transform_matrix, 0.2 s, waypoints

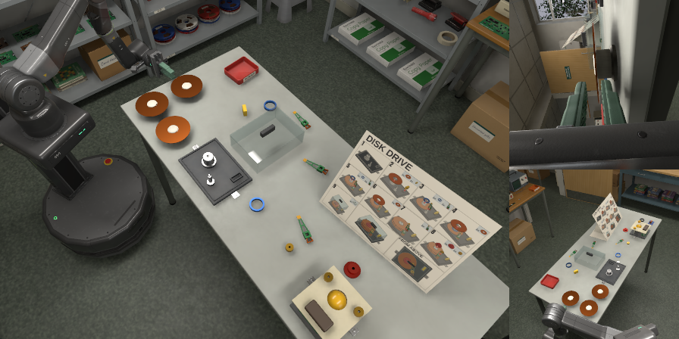R 322 451 34, 97 -23 1, 1 0 -100, 16. Base. Camera 1172 -366 1100, -25 46 -85, 87 49 1
matrix: -0.230 0.007 0.973 0.322 -0.973 -0.003 -0.230 0.451 0.001 -1.000 0.008 0.034; gripper: 0.016
base: 0.000 0.000 0.000

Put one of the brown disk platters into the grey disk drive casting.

matrix: -0.231 0.004 0.973 0.344 -0.973 -0.002 -0.231 0.445 0.001 -1.000 0.004 0.031
